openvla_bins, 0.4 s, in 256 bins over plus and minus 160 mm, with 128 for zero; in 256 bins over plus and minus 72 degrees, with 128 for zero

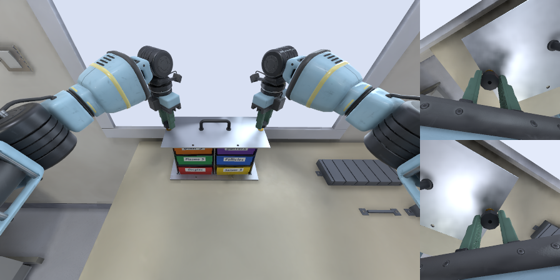R 186 -60 594, 0 73 69, 77 -44 47, 30. L -148 -61 597, 0 72 69, 76 45 -47, 30. Base. Head 0 44. Camera 594, 0 -72 -69

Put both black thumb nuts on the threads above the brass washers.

128 132 131 128 128 128 1 128 132 131 129 128 128 0 128 128 128 128 128
